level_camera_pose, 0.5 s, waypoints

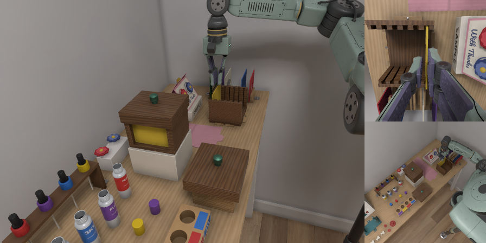R 94 350 822, -3 100 -6, -93 0 36, 8. Base. Camera 497, -5 53 85, 100 9 0
R523588455497600494407500536008 B500500500

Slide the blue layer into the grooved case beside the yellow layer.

R553586484497600494407500536016
